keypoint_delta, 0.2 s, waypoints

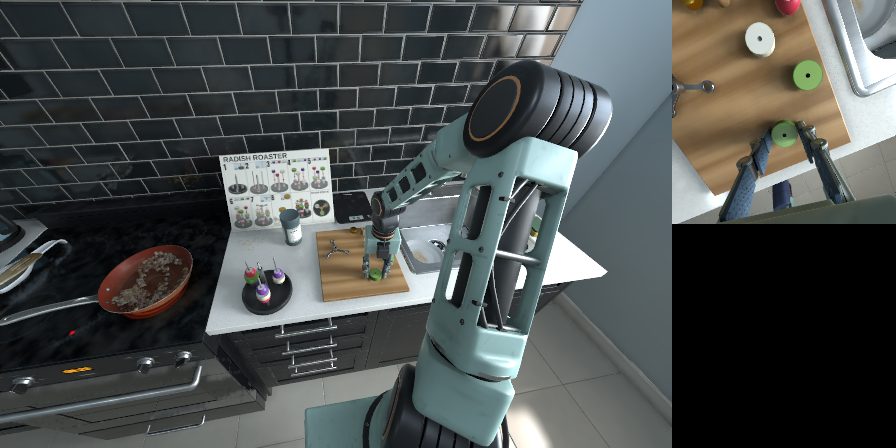R 130 634 470, 0 100 0, 100 0 -3, 45. Base. Camera 670, 0 67 74, 100 0 0

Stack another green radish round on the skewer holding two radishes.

R500500500510500500490500500 B500500500
